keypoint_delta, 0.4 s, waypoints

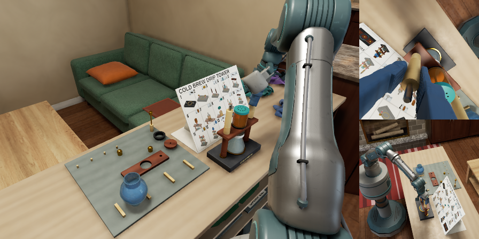R 299 473 823, -16 99 4, -32 -1 -95, 23. Base. Camera 713, 0 56 83, 100 0 0

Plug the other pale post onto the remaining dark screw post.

R500508500498500491504500509 B500500500
